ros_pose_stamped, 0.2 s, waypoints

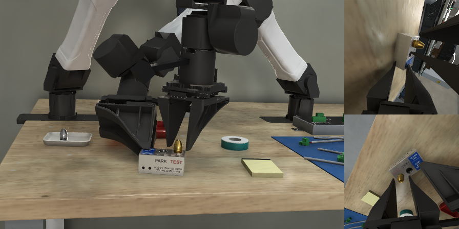R 444 -104 47, 0 -1 -100, -66 -75 0, 31. L 419 -151 25, 82 -22 -53, 51 -15 85, 25. Camera 1105 -252 226, -96 20 -20, 19 98 5
right_pose: {position: {x: 0.4442, y: -0.1036, z: 0.0466}, orientation: {x: 0.935, y: -0.355, z: 0.002, w: 0.003}}
right_gripper: {position: 0.0313}
left_pose: {position: {x: 0.4186, y: -0.1505, z: 0.0254}, orientation: {x: 0.698, y: 0.527, z: 0.299, w: 0.381}}
left_gripper: {position: 0.0251}

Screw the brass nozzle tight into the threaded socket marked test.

right_pose: {position: {x: 0.4457, y: -0.1027, z: 0.0463}, orientation: {x: 0.937, y: -0.350, z: 0.004, w: 0.000}}
left_pose: {position: {x: 0.4184, y: -0.1506, z: 0.0254}, orientation: {x: 0.698, y: 0.527, z: 0.299, w: 0.381}}
left_gripper: {position: 0.0243}
